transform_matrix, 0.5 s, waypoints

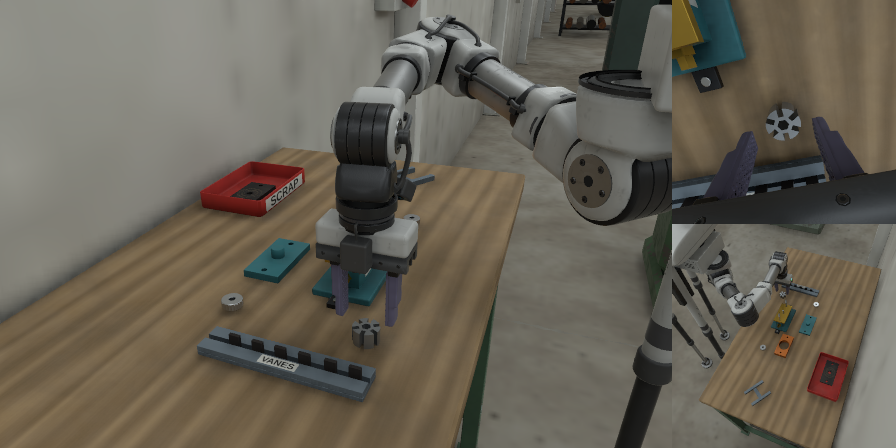R 506 139 929, 0 0 -100, -100 0 0, 54. Base. Camera 321 667 1316, 35 -83 -43, -92 -38 -2
matrix: -0.003 -1.000 -0.002 0.506 -1.000 0.003 -0.001 0.139 0.001 0.002 -1.000 0.929; gripper: 0.054
base: 0.000 0.000 0.000

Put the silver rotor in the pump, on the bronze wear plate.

matrix: -0.002 -1.000 0.000 0.507 -1.000 0.002 0.001 0.138 -0.001 0.000 -1.000 0.896
